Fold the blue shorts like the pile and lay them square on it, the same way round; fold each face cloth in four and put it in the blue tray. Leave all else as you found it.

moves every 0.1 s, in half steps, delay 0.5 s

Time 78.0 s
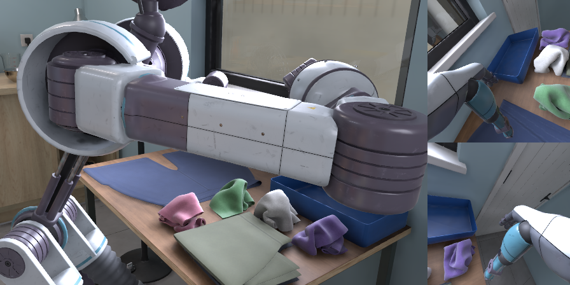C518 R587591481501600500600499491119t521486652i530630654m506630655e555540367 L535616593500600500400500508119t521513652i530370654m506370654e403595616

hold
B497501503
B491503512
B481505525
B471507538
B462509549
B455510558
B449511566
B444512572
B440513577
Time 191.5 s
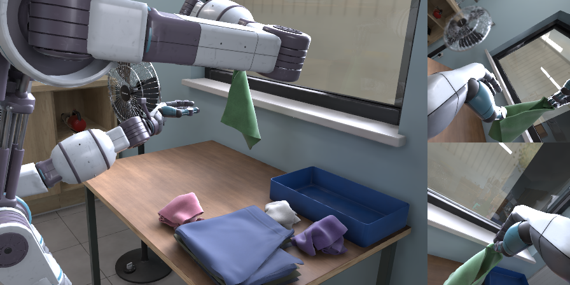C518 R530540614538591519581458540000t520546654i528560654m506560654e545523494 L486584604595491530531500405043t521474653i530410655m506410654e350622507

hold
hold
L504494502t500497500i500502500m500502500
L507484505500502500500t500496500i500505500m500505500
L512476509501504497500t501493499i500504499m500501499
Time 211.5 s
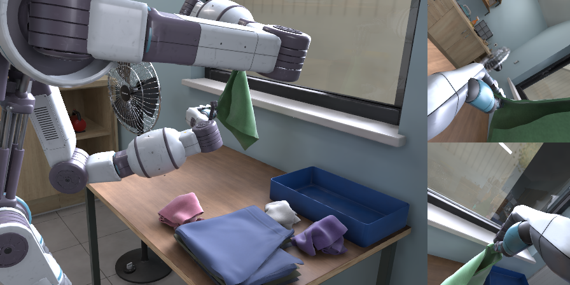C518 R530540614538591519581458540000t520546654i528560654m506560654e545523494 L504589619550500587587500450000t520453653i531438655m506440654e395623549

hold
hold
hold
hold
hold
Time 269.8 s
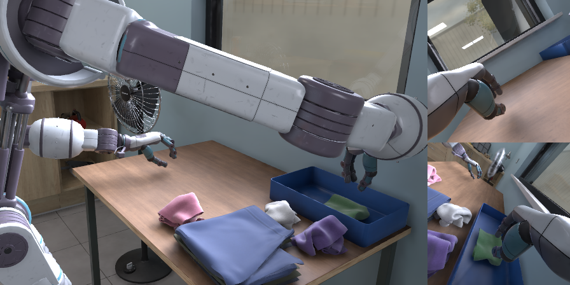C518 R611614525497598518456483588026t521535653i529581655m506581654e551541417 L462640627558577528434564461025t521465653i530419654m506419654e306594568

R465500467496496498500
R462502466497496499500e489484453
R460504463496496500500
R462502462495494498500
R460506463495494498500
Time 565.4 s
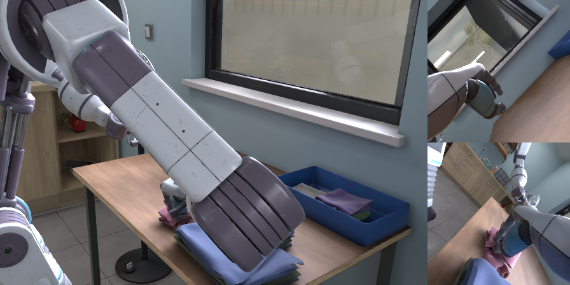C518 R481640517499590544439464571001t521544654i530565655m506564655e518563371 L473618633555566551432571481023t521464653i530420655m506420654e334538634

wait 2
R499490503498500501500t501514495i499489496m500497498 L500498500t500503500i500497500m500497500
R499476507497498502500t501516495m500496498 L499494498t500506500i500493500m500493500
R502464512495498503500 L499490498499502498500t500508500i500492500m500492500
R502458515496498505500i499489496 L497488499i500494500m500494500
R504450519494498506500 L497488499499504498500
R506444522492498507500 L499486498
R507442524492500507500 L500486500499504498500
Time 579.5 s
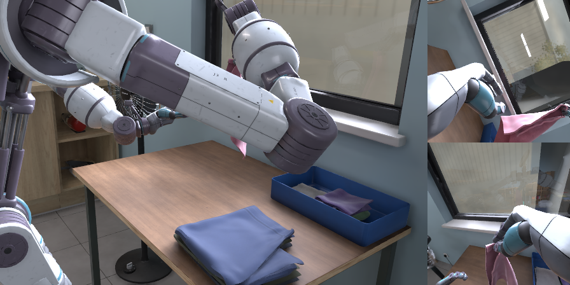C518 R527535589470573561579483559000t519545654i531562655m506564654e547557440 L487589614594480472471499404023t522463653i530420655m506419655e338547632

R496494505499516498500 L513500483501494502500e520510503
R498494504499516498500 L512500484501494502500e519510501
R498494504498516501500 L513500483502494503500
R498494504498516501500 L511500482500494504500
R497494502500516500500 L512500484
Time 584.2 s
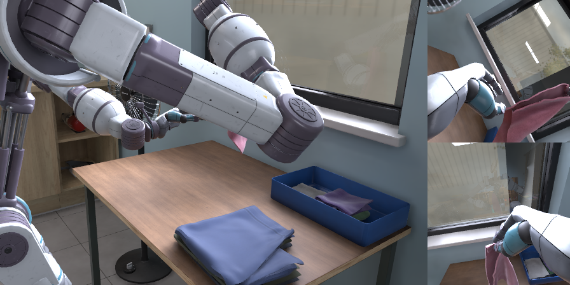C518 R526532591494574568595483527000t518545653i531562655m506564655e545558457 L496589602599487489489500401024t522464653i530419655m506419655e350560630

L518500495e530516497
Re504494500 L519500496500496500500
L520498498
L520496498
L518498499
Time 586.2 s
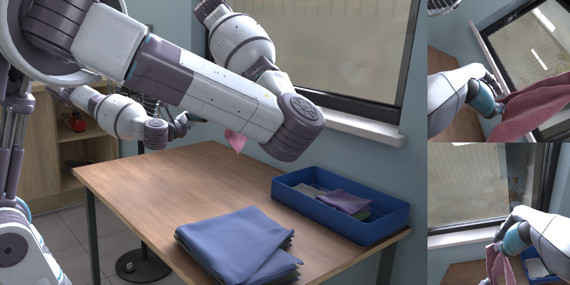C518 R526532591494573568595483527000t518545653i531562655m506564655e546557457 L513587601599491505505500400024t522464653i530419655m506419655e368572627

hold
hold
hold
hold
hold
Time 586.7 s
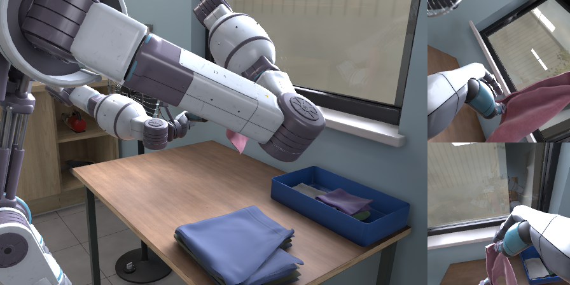C518 R526532591494573568595483527000t518545653i531562655m506564655e546557457 L513587601599491505505500400024t522464653i530419655m506419655e368572627

hold
hold
hold
hold
hold
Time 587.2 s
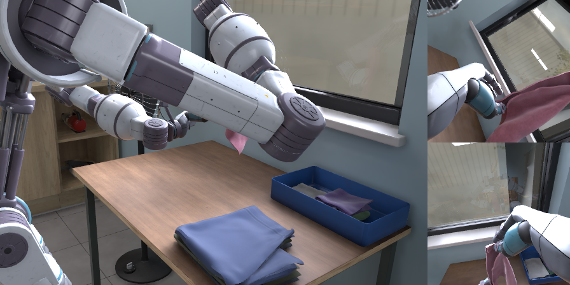C518 R526532591494573568595483527000t518545653i531562655m506564655e546557457 L513587601599491505505500400024t522464653i530419655m506419655e368572627

hold
hold
hold
hold
hold
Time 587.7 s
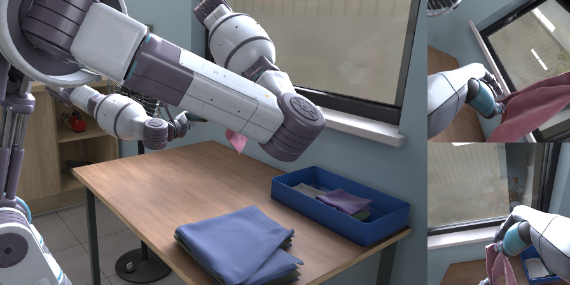C518 R526532591494573568595483527000t518545653i531562655m506564655e546557457 L513587601599491505505500400024t522464653i530419655m506419655e368572627

hold
hold
hold
hold
hold
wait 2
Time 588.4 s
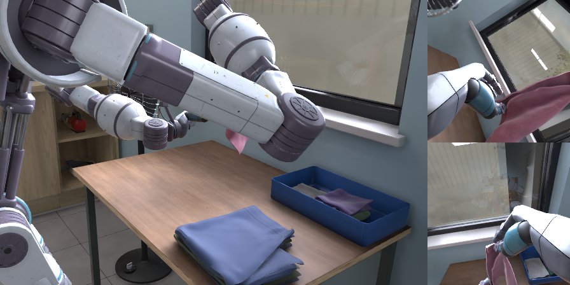C518 R526532591494573568595483527000t518545653i531562655m506564655e546557457 L513587601599491505505500400024t522464653i530419655m506419655e368572627

hold
hold
hold
hold
hold
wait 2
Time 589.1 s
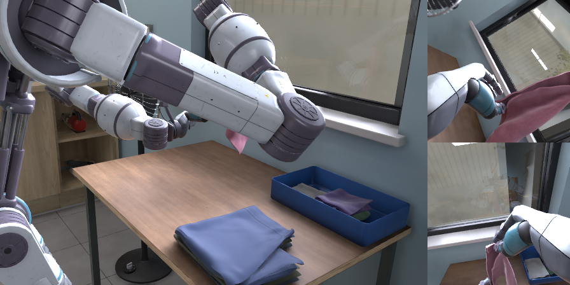C518 R526532591494573568595483527000t518545653i531562655m506564655e546557457 L513587601599491505505500400024t522464653i530419655m506419655e368572627

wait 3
L501502502
L499504503
L499504503
L499506503
L504504502
L506504503
L508500502
L507500501
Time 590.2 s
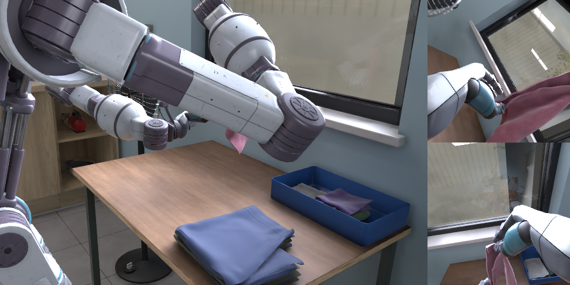C518 R526532591494573568595483527000t518545653i531562655m506564655e546557457 L512588601599491505505500400024t522464653i530419655m506419655e368572627

hold
L503500498e506496503
hold
hold
hold
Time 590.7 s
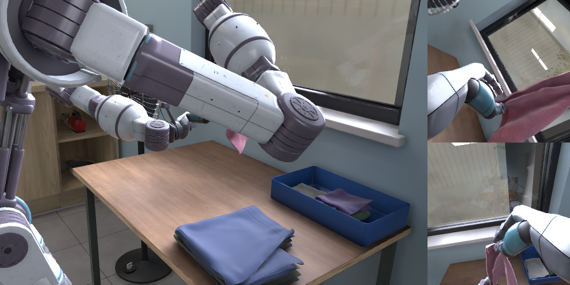C518 R526532591494573568595483527000t518545653i531562655m506564655e546557457 L514588602599491505505500400024t522464653i530419655m506419655e369572627

hold
hold
hold
hold
L503498501t500496500i500503500m500504500
Lt500494500i500505500m500506500
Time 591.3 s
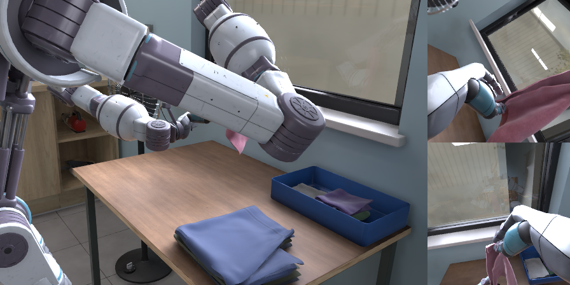C518 R526532591494573568595483527000t518545653i531562655m506564655e546557457 L514588602599491505505500400024t522464653i530419655m506419655e370572627

L503496498i500505500m500506500
L503496498t500495500i500505500m500506500
L502494499t500495500i500505500m500506500
L500496500t500495500i500505500m500506500
Lt499495500i500505500m500506500
L500498500t499495500i500505500m500506500
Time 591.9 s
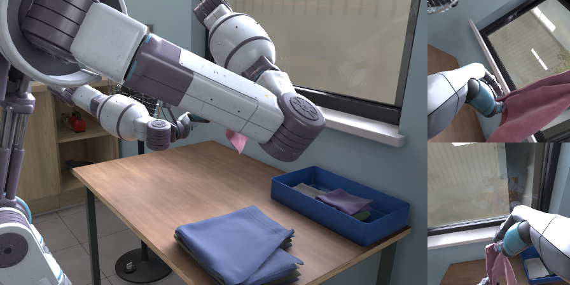C518 R526532591494573568595483527000t518545653i531562655m506564655e546557457 L515588602599491505505500400016t522460653i530423655m506424655e370572627

Lt500495500i500506500m500506500
Lt500494499i500506499m500506499
Lt500496499i500508499
Lt501492498i500505498
Lt501487496i499508497m501505497
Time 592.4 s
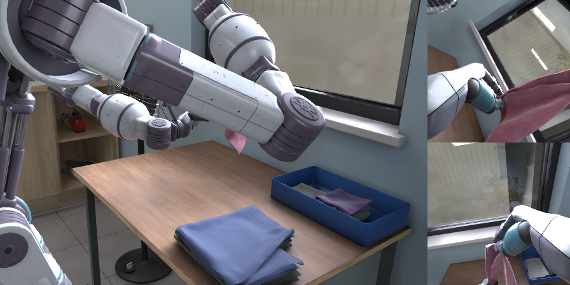C518 R526532591494573568595483527000t518545653i531562655m506564655e546557457 L515587602599491505505500400000t521453654i530430655m506433655e370572627

Lt502481495i499510496m501506497
Lt502480494
Lm500506497
hold
hold
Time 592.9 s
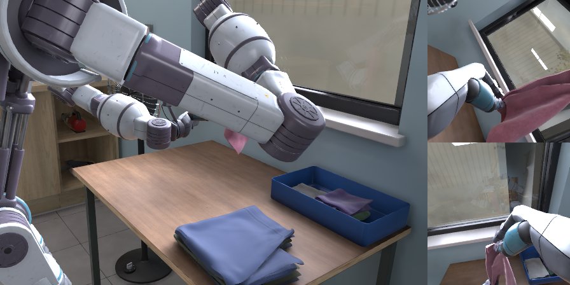C518 R526532591494573568595483527000t518545653i531562655m506564655e546557457 L515587602599491505505500400000t521454655i530435655m506437656e370572627

hold
Lt502480494
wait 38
R498502497500498500500 L496500505505500504500
R497506495501494497500 L492500509508502507500
R497508495501492497500 L487500514512502509500
R497510495501492497500 L487498517513502511500
R496512493501490497500 L488498519513502511500
R496514493502490496500 L488498519513502511500
R498514492502490496500 L487498517516504512500
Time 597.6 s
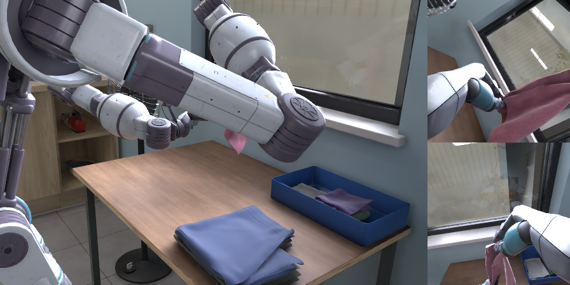C518 R526532591493574567594483528000t518545653i531562655m506564655e546557457 L515587602600493505505502400000t520454655i530436655m505438655e370571627

R498514492502488496500 L486496520517504513500
R496514493502488495500 L484496521518504515500e477464516
R495516491502488495500 L482496522518502515500e477462516
R493516492502486496500 L482494522518502515500
R495518491502486496500 L482494522519504517500
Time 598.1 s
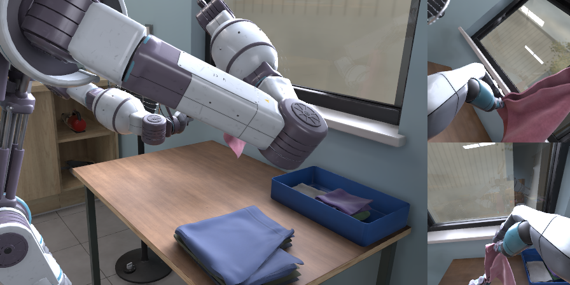C518 R525535589490573568591479535000t519545653i531562655m506564655e546559451 L511587606600502502502514401000t521454655i530436655m505438655e365566630

R495520491502486495500 L484494521521504516500
R495522491502486495500 L484494521521504516500
R494522494502486496500 L482492522521504516500
R494522494502486496500 L483490523522504518500i499509496
R494524494502486495500e500498468 L482492522522504518500
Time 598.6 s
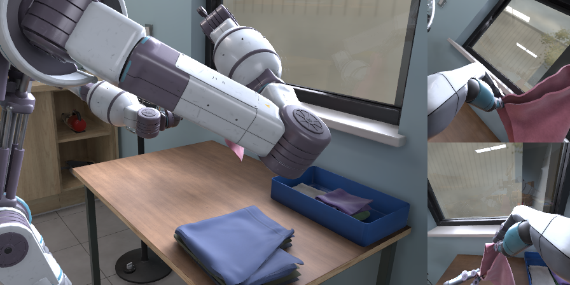C518 R523539587486573567585475545000t519545653i531562655m506564655e545561443 L507587612599516501496530405000t521454655i530436655m505438655e359557634

R493524495502484495500 L484492521522504518500
R493524495502484495500 L484490521522504518500
R493526495502484495500 L484490521523504519500
R493526495503484494500 L485490518523504519500
R493526495504484495500 L485488518522504518500
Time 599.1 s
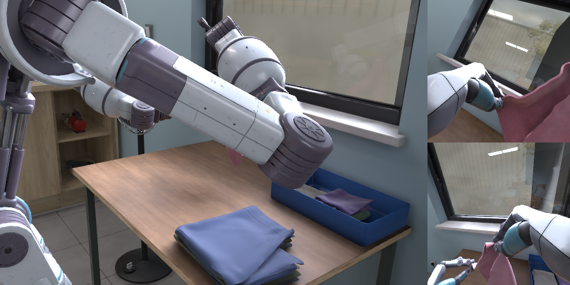C518 R522545585481573566578470555000t519545654i531562655m506564655e544562434 L503585618595530503487547413000t521454655i530436655m505438655e351548636

R491528496502484496500 L484488516522504518500e479464503
R492528498502486495500 L485488518522504518500
R492526498502486495500 L487488517522504518500
R490528499502484495500 L486492515520504519500
R490526499502484495500 L487488514522504518500
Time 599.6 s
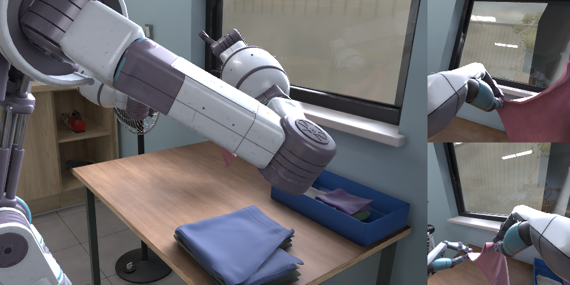C518 R519552584476573564567465565000t519545654i531562655m506563654e544562427 L498584623589545507476561424000t521454655i530436655m505438655e344539637

R491526500502486496500 L488488511522504518500
R491526500502486496500 L488490511519504517500
R491526500502486495500 L490490510519504517500
R491524500502488495500 L490488510519504517500
R489526501502488496500e507486496 L492488509518504515500
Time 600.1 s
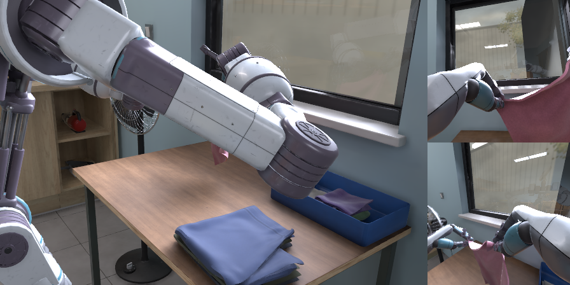C518 R516559584471573561556461573000t519545654i531562655m506563654e543561422 L494581628581557515463569438000t521453655i530436655m505438655e339531638

R489524501502488496500e508484498 L491490508517504513500
R492522502500488496500e507484501 L491492508517502513500
R492520502500488496500e505486502 L492490509516502512500
R493520504501490497500e505488502 L492492507514502513500
R492522502501490497500 L493492504514504513500
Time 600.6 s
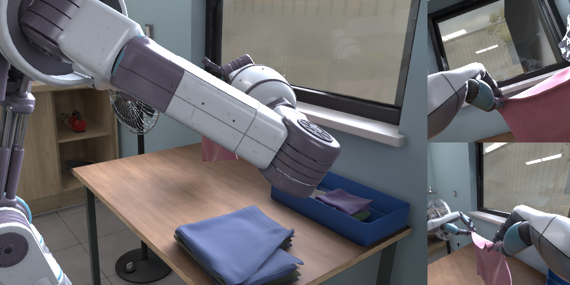C518 R514566584468574559545457578000t520545654i531562655m506563654e544560420 L491578631572565523450572453000t521453655i530436655m505438655e335526637

R494518501502490496500 L495490503513504511500
R497516502501492497500 L495494503512502509500
R495514503501494497500 L495496503509500508500
R497506502 L498496504506500506500
hold
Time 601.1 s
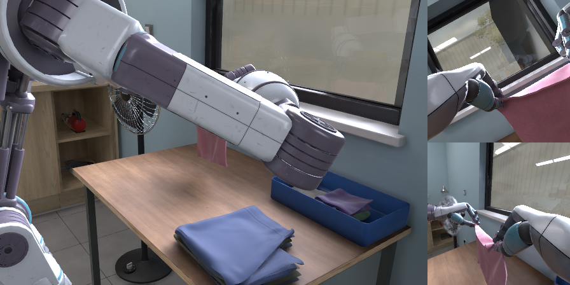C518 R511572584464575556535455582000t520545654i531562655m506563654e545557420 L488577633565569532441572464000t521453655i530436655m505438655e332522637

hold
hold
hold
hold
hold
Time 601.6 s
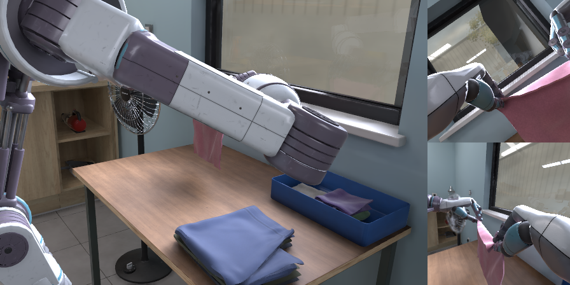C518 R510575585463575555529453583000t520545654i531562655m506563654e546555421 L487575634560571537435570471000t521453655i530436655m505438655e331521637

hold
hold
hold
hold
hold
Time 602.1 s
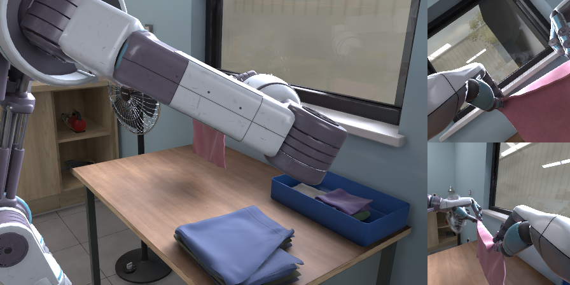C518 R510575585463575555529453583000t520545654i531562655m506563654e546555421 L487575634560571537435570471000t521453655i530436655m505438655e331521637

hold
hold
hold
hold
hold
